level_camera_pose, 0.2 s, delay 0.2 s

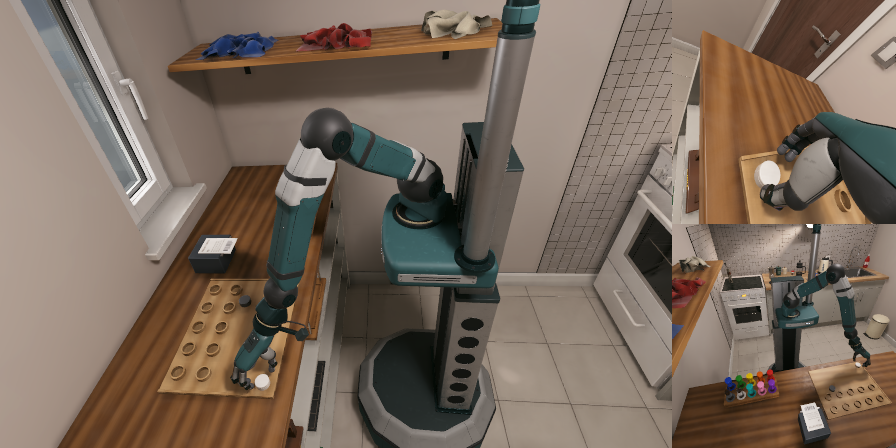R -266 821 464, 0 100 0, -81 0 -59, 45, tips 15 17 124, 21 76 125, 4 77 125. Base. Camera 870, -6 62 78, 100 10 0
R433705366500600500419500441045t500500500i500500500m500500500 B500500500

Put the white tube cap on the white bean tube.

R433711366500600500420500440045i500501500
